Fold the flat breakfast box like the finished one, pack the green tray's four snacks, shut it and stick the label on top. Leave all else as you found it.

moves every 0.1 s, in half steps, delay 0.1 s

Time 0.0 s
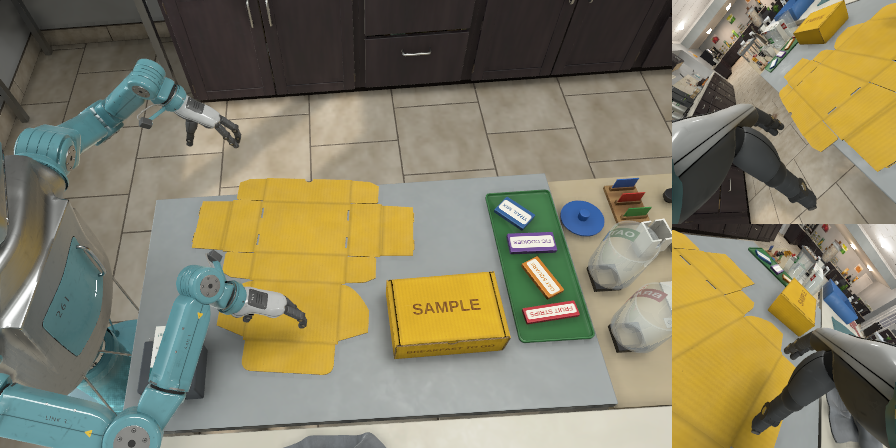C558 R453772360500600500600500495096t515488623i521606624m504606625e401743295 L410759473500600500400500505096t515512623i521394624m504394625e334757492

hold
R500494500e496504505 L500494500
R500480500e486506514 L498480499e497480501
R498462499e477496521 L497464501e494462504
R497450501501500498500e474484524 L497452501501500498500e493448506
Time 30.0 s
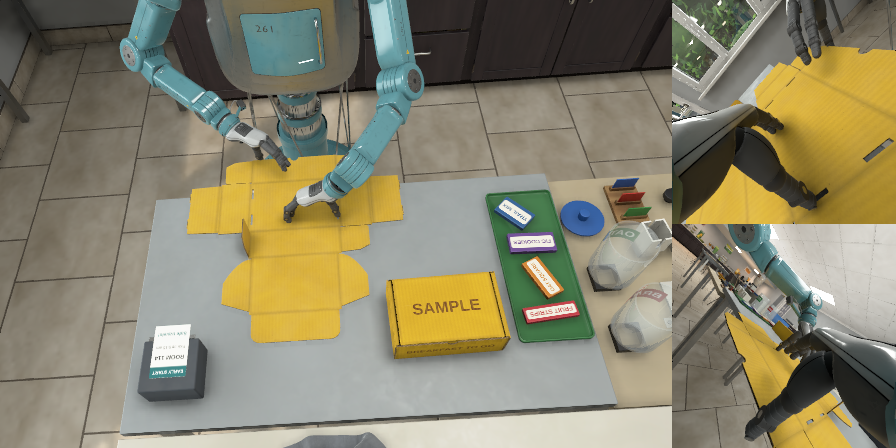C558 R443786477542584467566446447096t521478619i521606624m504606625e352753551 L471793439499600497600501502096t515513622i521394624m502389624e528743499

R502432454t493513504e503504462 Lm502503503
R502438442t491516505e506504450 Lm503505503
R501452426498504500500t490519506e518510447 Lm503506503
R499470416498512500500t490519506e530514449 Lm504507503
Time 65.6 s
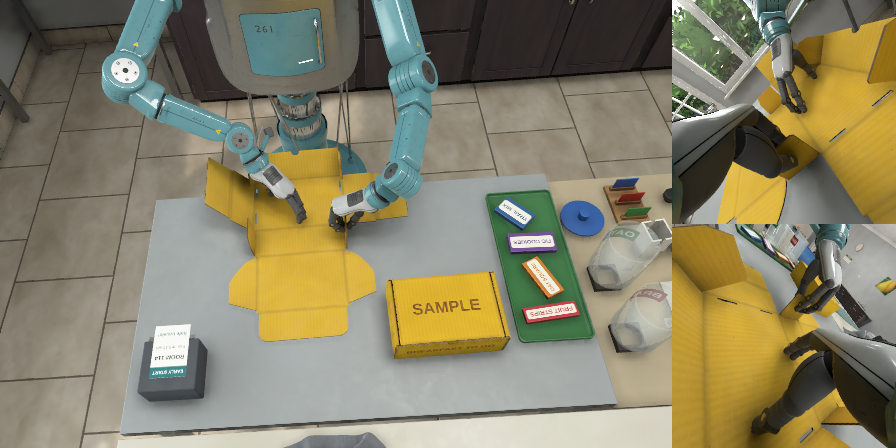C558 R453792447502600497572496431096t515487622i521604624m504605625e373708476 L491784425486599495599514506000t515464624i521451625m504451625e535733493

L497492532464494499500
L497494536462494498500e563540577
L496498538464496499500
L496500538468496499500
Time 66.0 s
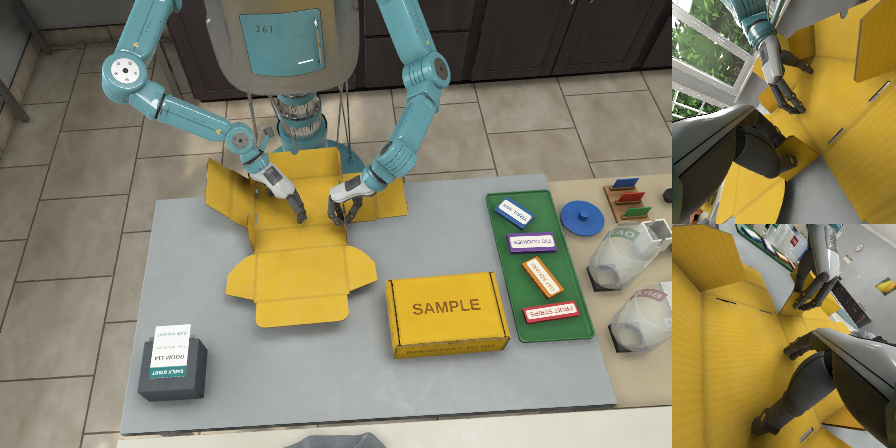C558 R453793447502600497573496431096t515486622i521604624m505604625e373708476 L490782429489595472599513507000t514465624i520452625m504451625e546742506

R494534504m499496503 L494506538476498501500
L495510536486498501500
L497514534
Rm497497502 L497520534500500500500
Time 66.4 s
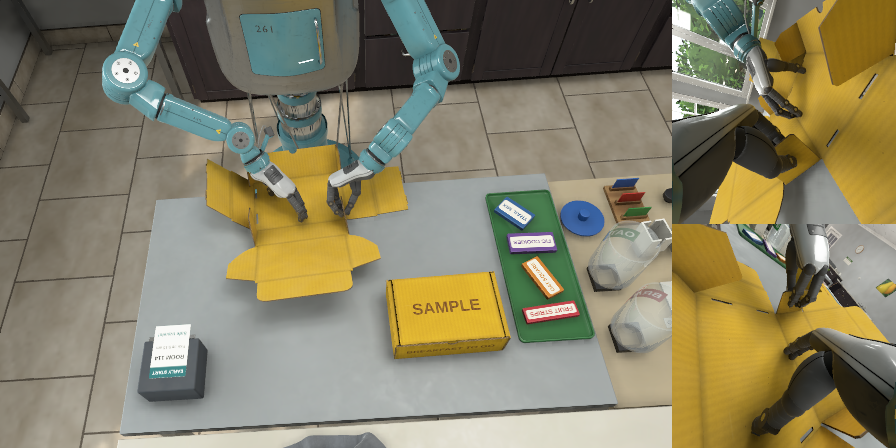C558 R454792447503600497573496432096t515486622i521604624m507603626e373708477 L490782435491588454599514507000t513464624i520452625m504451625e552746518

L497528532
Rm496498501 L497534530t508485495
Rm496498501 L499538524
Rm495498501 L499540518
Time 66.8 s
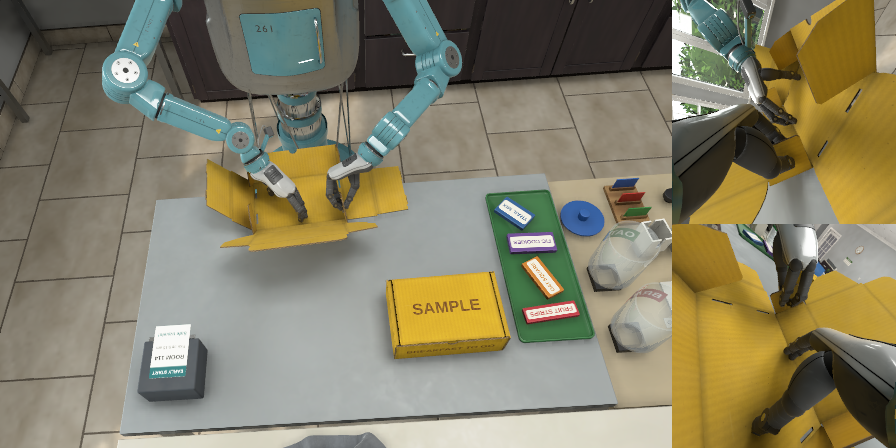C558 R454792447503600497573496432096t514487622i521604624m506604626e373708476 L489784442491587452599514507000t511464623i520451625m504451625e555748524

L502540510
L502540504
L502534498t508487496i500511495
Rt505507502 Lt504487496
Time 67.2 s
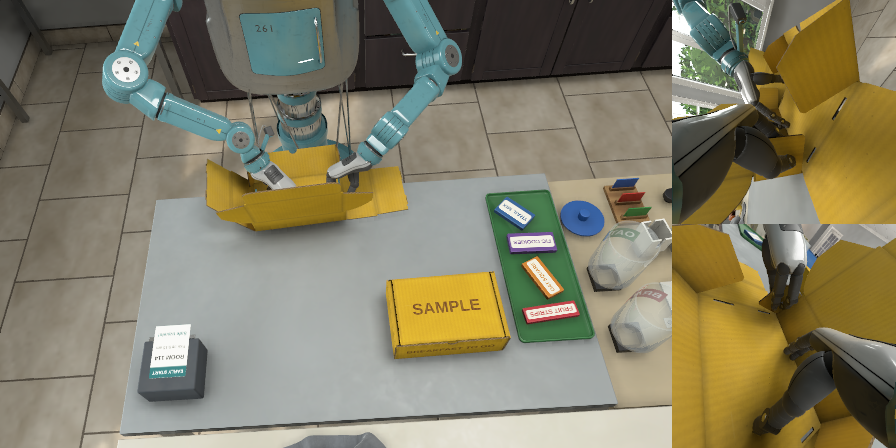C558 R454792448502600497574496432096t514487622i521604624m505604625e373708476 L489787444490587452599515507000t513463623i520450625m504451625e555749526

Rm496498502
hold
hold
hold
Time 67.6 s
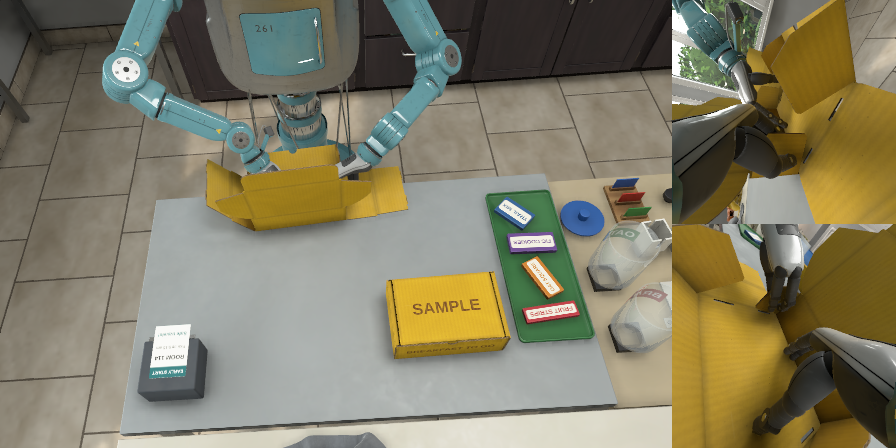C558 R454792447503600497574496433096t514487622i521604624m505604625e373708476 L488788444490588453599515507000t514463623i522450625m504451625e555749526

Rt506507501
Rm495498501
Lt502486495m501506497
Rt506507502 Lt504475489i497519491m501509495
Lt506465481i496526485m501513492
